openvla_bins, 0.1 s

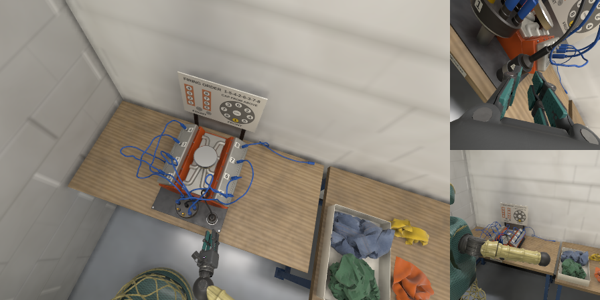R -62 416 1072, 10 -61 78, 86 -34 -38, 24. Base. Camera 1303, 6 -40 -91

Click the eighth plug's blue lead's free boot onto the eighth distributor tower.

147 126 132 114 133 120 54 128 128 128
